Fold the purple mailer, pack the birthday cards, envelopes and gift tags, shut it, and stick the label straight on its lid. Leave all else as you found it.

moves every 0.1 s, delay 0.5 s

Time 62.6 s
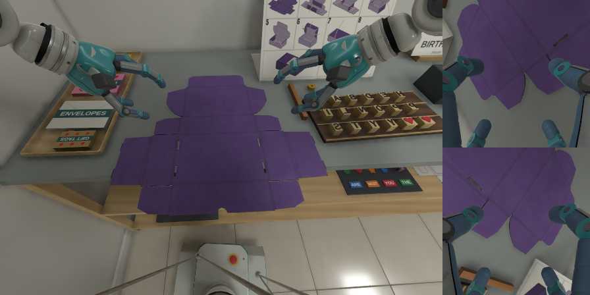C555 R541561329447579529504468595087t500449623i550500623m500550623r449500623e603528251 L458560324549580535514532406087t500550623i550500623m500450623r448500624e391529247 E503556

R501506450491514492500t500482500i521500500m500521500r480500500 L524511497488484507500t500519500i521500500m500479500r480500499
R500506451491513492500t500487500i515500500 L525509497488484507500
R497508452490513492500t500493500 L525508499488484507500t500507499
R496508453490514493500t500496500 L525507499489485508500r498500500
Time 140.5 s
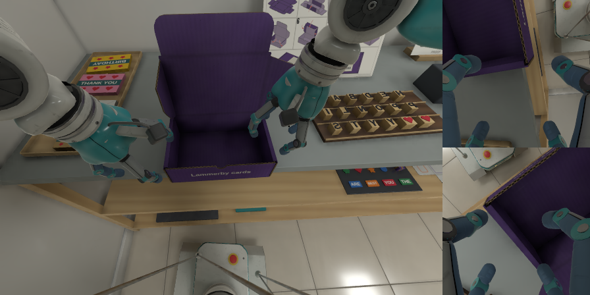C555 R530567305480598501485496599075t500455623i543500623m500543623r457500623e602510274 L466568291516597521551510415094t500554623i554500624m500447623r446500623e410541230 E503556

R513502516499514505500e504498495 L526499508498541509500e518477546
R507501531500504503500 L524500510498538508500e516472546
R503500539499499504500 L514505516498524505500e512478532
R500499540497499505500 L504511523499509502500
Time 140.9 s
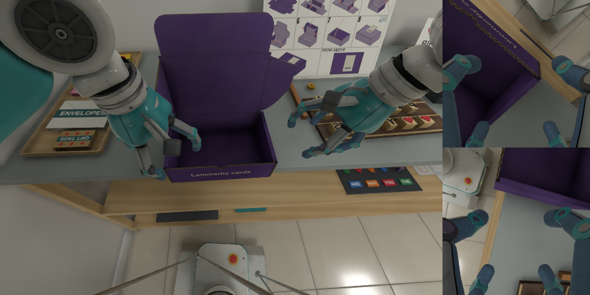C555 R548568302467593514549505587076t500455623i545500623m500544623r455500623e620515252 L476566294511599508490509401094t500554623i554500624m500446623r446500623e412536251 E503556

R499499539494498508500 L500513524
R499499538492497510500 L500514523
R499499532493497510500 L500524516
R499499523495498507500 L500534507
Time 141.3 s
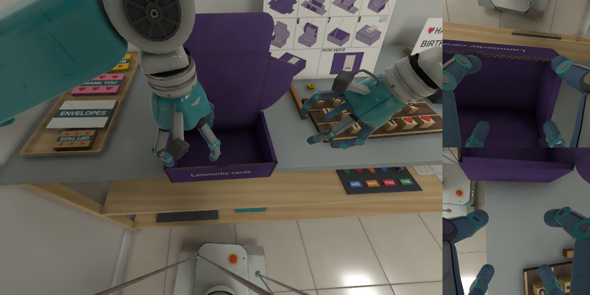C555 R553570311463591518563511577076t500455623i545500623m500544623r455500623e623514248 L486567298500600501437501422094t500554623i554500624m500446623r446500623e419526271 E503556

R500499511 L499539500
R500498502500500501500 L500537499
L500527500
L500518500
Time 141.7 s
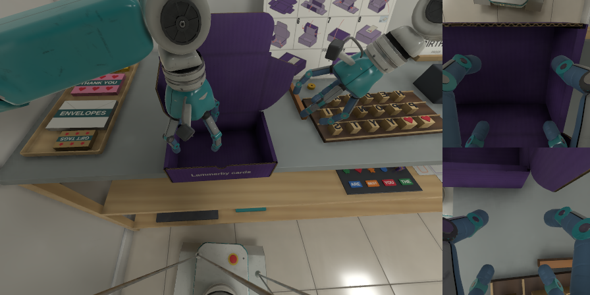C555 R553570327451587508558526577076t500455623i545500623m500544623r455500623e616513260 L486574308499600500435500424094t500554623i554500624m500446623r446500623e422523276 E503556

L500513499
R496498499 L500511499
R480495497 L499510499
R466493495
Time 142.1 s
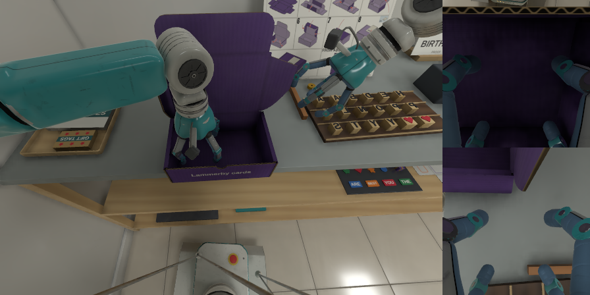C555 R552570332447584505556531577076t500455623i545500623m500544623r455500623e611513265 L486590309500600500435500424094t500554623i554500624m500446623r446500623e425525273 E503556

R475495484502501500500 Lr501500501
R493499471506502500500 Lr502500501
R498503467509503499500
R490503472512504497500 Li502500501
